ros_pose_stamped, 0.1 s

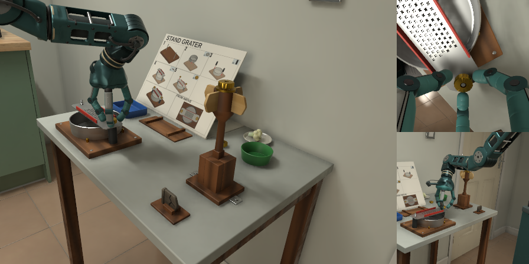R 483 143 92, 0 0 -100, 80 -60 0, 34, tips 0 -26 152, 22 12 152, -22 13 153. Base. Camera 455 -629 411, 31 85 -42, 95 -31 7
pose: {position: {x: 0.4826, y: 0.1431, z: 0.0921}, orientation: {x: -0.894, y: -0.449, z: 0.000, w: 0.002}}
gripper: {position: 0.0340}
thumb: {thumb_x: 0.0000, thumb_y: -0.0256, thumb_z: 0.1525}
index: {index_x: 0.0216, index_y: 0.0125, index_z: 0.1520}
middle: {middle_x: -0.0219, middle_y: 0.0126, middle_z: 0.1525}
base: {forward: 0.0000, left: 0.0000, turn_left: 0.000}

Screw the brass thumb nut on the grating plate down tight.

pose: {position: {x: 0.4826, y: 0.1431, z: 0.0920}, orientation: {x: -0.894, y: -0.447, z: 0.001, w: 0.001}}
gripper: {position: 0.0251}
thumb: {thumb_x: 0.0000, thumb_y: -0.0206, thumb_z: 0.1525}
index: {index_x: 0.0186, index_y: 0.0105, index_z: 0.1520}
middle: {middle_x: -0.0179, middle_y: 0.0097, middle_z: 0.1525}
base: {forward: 0.0002, left: 0.0000, turn_left: 0.000}
